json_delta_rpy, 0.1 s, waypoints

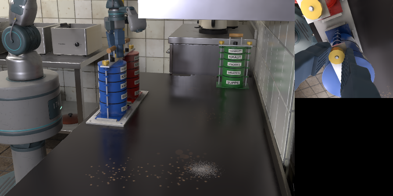R 484 -91 238, 5 -5 -100, 74 -67 7, 23. Base. Camera 770 -1426 505, -12 94 -32, 99 13 0

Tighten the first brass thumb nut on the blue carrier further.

{"arm": {"position": {"x": 0.3, "y": -2.0, "z": 0.0}, "rotation": {"roll": 0.1, "pitch": -0.1, "yaw": -7.2}, "grip": 0.37}, "base": {"forward": -0.2, "left": 1.0, "turn_left": 0.0}}
